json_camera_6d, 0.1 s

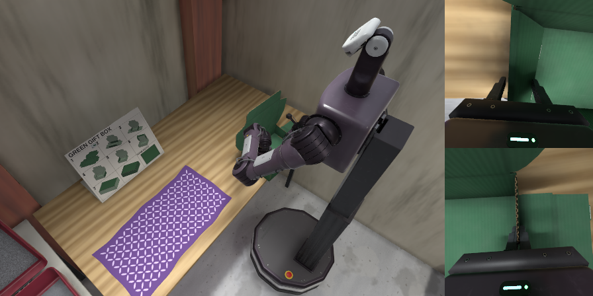R 373 -55 1708, -31 36 88, 69 -56 47, 4. L 198 92 1551, -1 64 77, 71 -54 46, 55. Base. Camera 2073, 1 -64 -77
{"right": {"position": [0.373, -0.055, 1.708], "rotation": [-0.659, -0.748, 0.077, 0.685, -0.555, 0.471], "gripper": 0.004}, "left": {"position": [0.198, 0.092, 1.551], "rotation": [-0.705, -0.552, 0.445, 0.709, -0.539, 0.455], "gripper": 0.055}, "base": [0.000, 0.000, 0.000]}

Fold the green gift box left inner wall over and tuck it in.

{"right": {"position": [0.376, -0.048, 1.716], "rotation": [-0.668, -0.739, 0.092, 0.683, -0.558, 0.471], "gripper": 0.004}, "left": {"position": [0.196, 0.098, 1.556], "rotation": [-0.705, -0.548, 0.450, 0.709, -0.539, 0.455], "gripper": 0.055}, "base": [0.000, 0.000, 0.000]}
